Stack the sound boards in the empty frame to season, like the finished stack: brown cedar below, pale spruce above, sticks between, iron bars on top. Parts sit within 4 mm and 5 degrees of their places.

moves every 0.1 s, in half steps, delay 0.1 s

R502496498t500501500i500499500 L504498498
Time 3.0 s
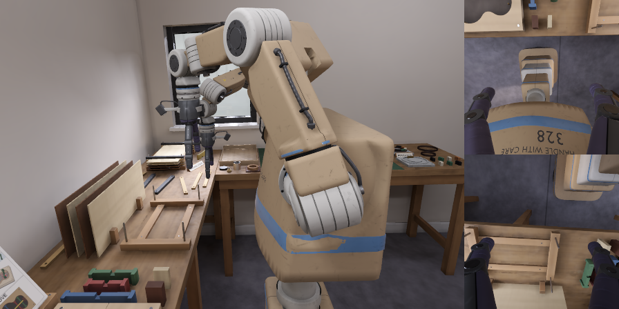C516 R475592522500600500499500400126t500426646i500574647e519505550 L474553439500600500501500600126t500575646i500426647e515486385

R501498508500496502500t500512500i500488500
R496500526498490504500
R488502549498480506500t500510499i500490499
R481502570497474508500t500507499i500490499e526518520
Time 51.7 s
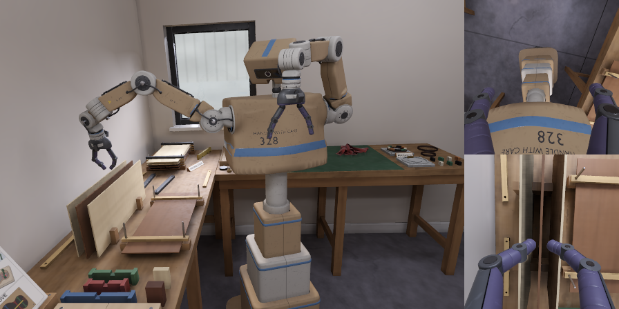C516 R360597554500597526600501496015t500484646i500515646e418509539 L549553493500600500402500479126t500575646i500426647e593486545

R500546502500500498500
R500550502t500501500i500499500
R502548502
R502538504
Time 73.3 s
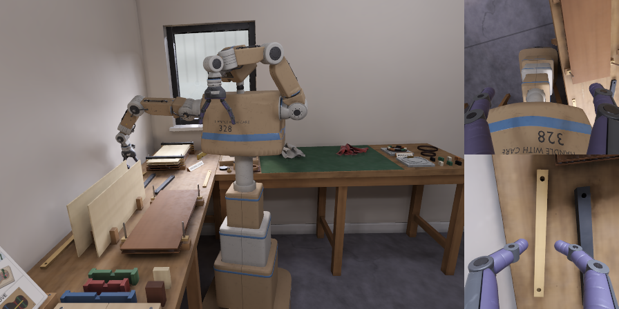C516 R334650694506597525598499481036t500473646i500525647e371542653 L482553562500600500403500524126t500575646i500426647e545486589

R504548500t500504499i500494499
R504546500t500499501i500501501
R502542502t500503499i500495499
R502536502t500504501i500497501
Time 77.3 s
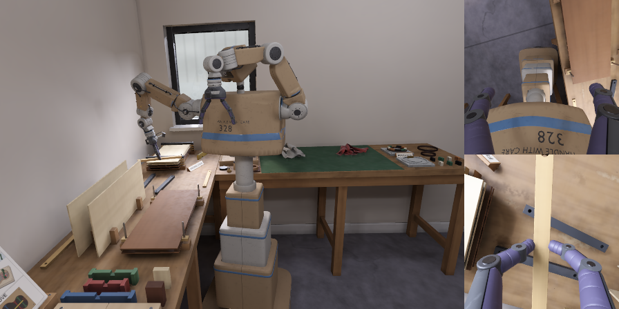C516 R382628687525597504519499402016t500483646i500516646e380513653 L482553562500600500403500524126t500575646i500426647e545486589

R578506492500554500500
R580506492500554500500
R576506492500552500500
R566506493500544498500
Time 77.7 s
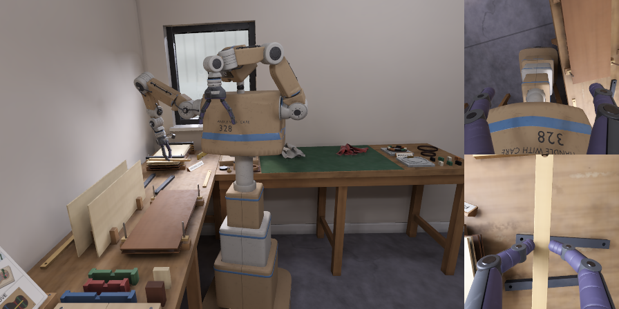C516 R398630685525597494480499402017t500483646i500516646e382512659 L482553562500600500403500524126t500575646i500426647e544486589

R552504494500534498500
R530500498500520498500
hold
hold
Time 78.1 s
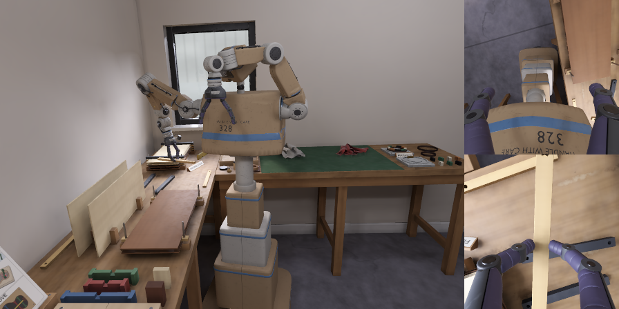C516 R406631684524597489460500408017t500483646i500516646e383514664 L482553562500600500403500524126t500575646i500426647e544486589

hold
R502498502
hold
R502498502
hold
R502498502
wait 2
B502502503
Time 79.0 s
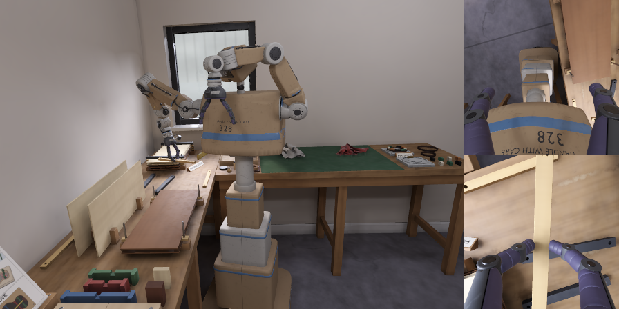C516 R406631684524596489460500408017t500483646i500516646e383514664 L482553562500600500403500524126t500575646i500426647e544486589

B509507512
B520515526
R504494494500500502500 B530523540
B538530550
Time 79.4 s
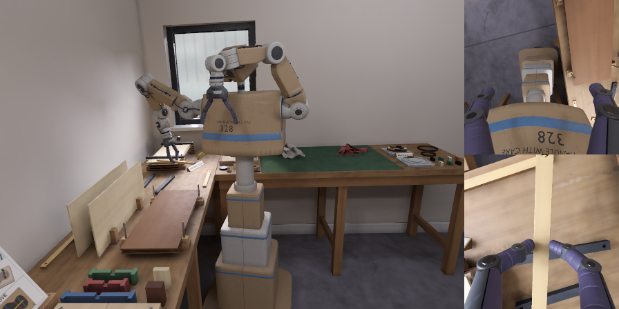C516 R405632677524596489464499407017t500483646i500516646e384514655 L486553559500600500402501521126t500575646i500426647e548486586

B543536558
B546539562
B546539562
B543536558
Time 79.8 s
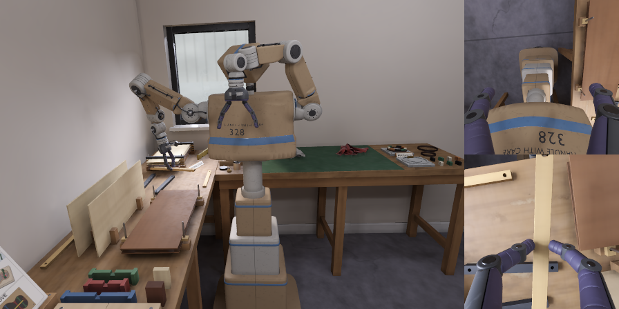C516 R409631639525597494479499402017t500483646i500516646e391514616 L508553534500600500400500505126t500575646i500426647e564486573

B538531551
B532525543
B522517529
R498500506 B511509515
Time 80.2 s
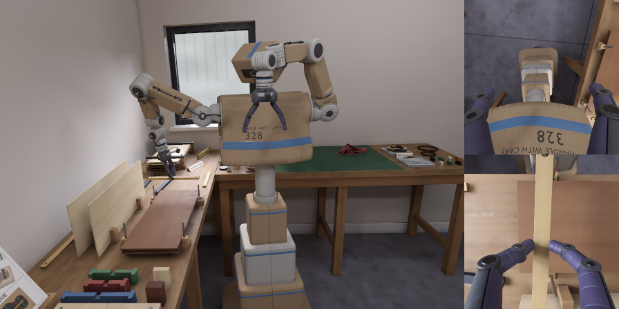C516 R418631605526597498494499400017t500483646i500516646e403514579 L531553516500600500401500490126t500575646i500426647e580486563

hold
hold
hold
hold
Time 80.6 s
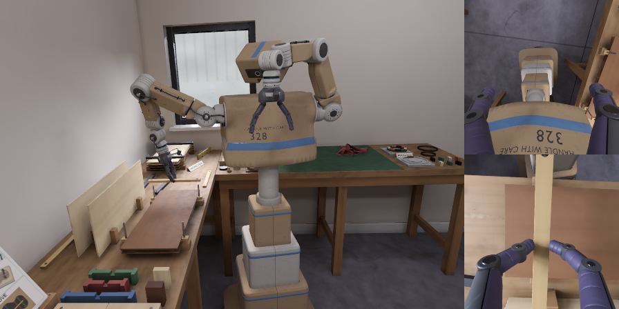C516 R420632600526597498496499400017t500483646i500516646e406515573 L535553515500600500401500487126t500575646i500426647e583486562

hold
hold
hold
hold
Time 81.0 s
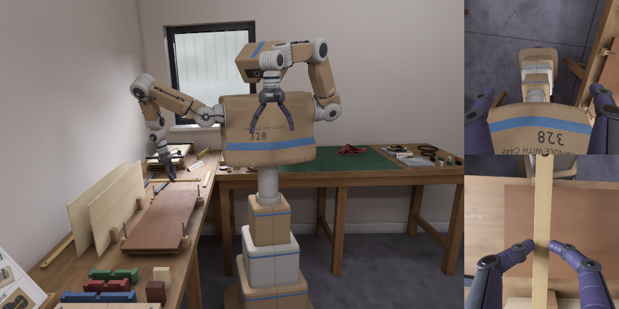C516 R420631600526597498496499400017t500483646i500516646e406514573 L536553514500600500401500487126t500575646i500426647e584486561

R503508508
R505518512
R505524510
R502526506
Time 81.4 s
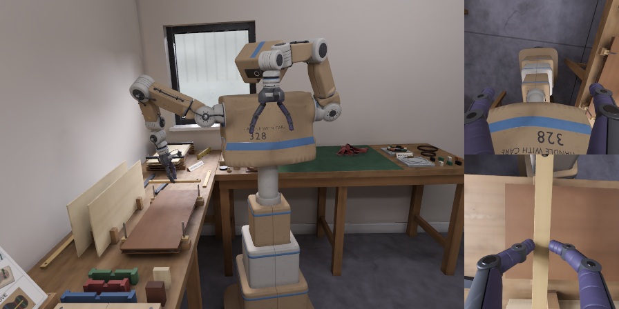C516 R420634601526597498496499400017t500483646i500516646e405516574 L535553514500600500401500487126t500575646i500426647e584486562

R502530502
R502534502502500500500
R502548502
R502558502
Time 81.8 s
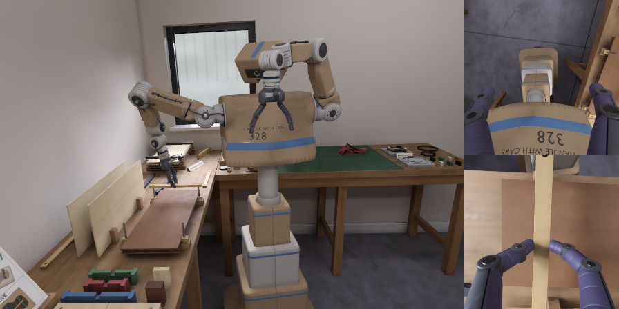C516 R420640601526597498496499400016t500483646i500516646e402523575 L535553514500600500401500487126t500575646i500426647e584486562

R500554502t500513495i500480491e478578476
R502540502t500516493i500476489e486572469
R504522502t500515494i500478490e492544479
Rt500512495i500482492
